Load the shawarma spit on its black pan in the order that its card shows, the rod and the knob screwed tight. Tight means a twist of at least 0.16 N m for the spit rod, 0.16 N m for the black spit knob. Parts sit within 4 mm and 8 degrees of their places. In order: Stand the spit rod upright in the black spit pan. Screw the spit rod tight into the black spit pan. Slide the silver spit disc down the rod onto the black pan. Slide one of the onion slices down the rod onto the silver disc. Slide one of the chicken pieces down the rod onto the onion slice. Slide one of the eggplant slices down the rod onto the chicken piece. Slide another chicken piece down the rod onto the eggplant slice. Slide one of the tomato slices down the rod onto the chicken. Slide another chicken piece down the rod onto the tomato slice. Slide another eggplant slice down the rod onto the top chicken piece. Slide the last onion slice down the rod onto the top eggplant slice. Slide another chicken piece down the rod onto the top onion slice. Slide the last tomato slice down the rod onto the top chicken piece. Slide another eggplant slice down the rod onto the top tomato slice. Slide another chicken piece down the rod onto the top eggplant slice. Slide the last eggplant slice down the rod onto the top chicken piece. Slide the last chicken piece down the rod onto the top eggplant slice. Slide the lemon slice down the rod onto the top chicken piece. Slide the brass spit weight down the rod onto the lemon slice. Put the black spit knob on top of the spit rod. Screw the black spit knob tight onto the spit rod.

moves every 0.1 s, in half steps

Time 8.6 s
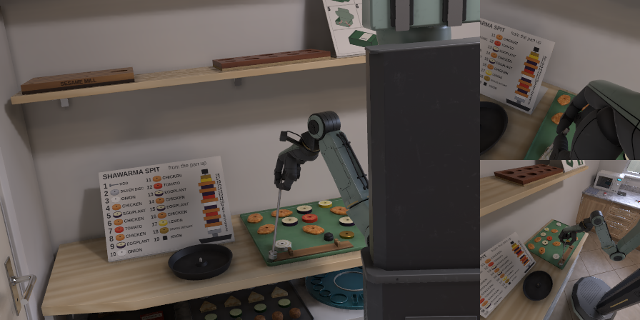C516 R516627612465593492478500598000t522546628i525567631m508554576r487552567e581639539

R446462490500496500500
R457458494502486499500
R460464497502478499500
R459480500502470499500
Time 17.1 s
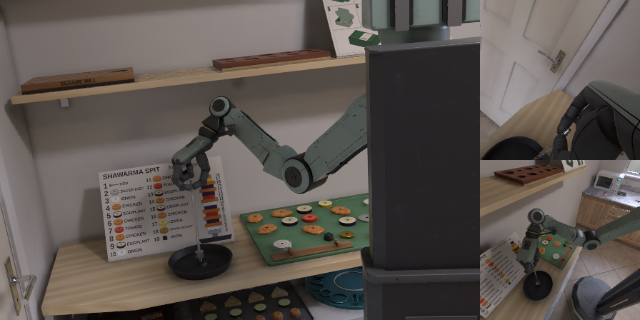C516 R452623611498599486407493463000t522545629i525567631m508554576r487552567e535605580

R502504499
R502504499
R500504500
R500504500
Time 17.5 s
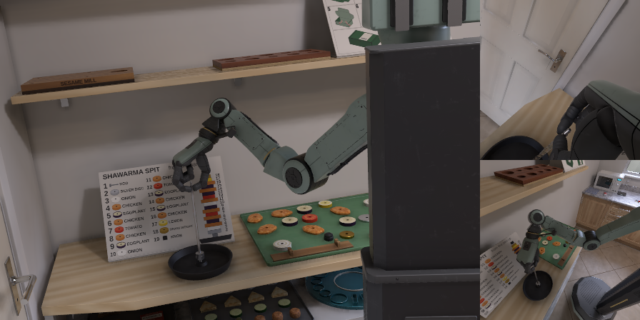C516 R452624611498599486407493463000t522545629i525567631m508554576r487552567e535606580

hold
R502500499
hold
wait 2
R500500496508500499500t502511495i503487491
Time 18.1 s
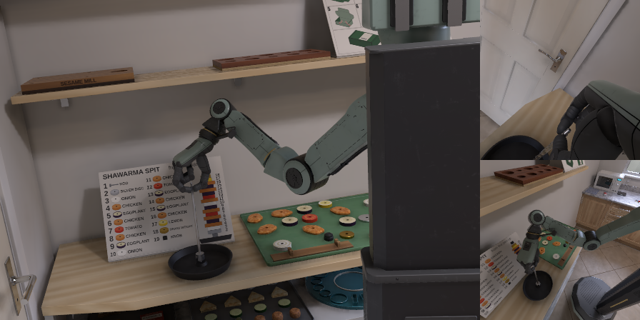C516 R453624611498599486407493463000t522545629i525567631m508554576r487552567e536606580

R501502491516500498500t502512494i503486490
R501502487518500497500t502513494i503485490
R502502488516502498500
R501502493510512498500
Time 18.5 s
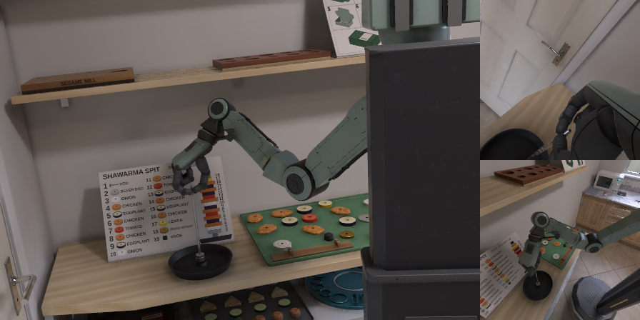C516 R453625609499600498407499463000t523545629i527566630m508554576r487552567e535609576

R500498500504526498500
R501500502501550497500
R503500501501574497500
R503500501500582500500
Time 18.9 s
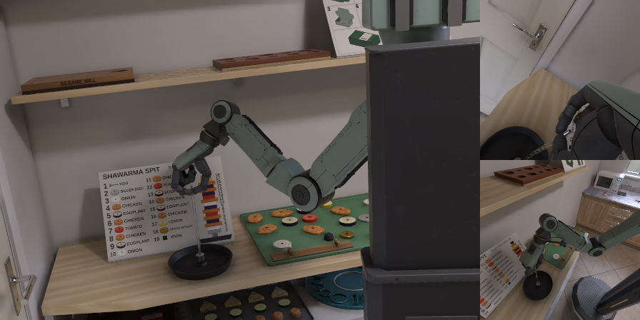C516 R453625609500600500400500500000t522545629i527566631m508554576r487552567e538615569

R503500501500584500500
R503500501501584497500
R502500499501582497500
R504500498502582499500
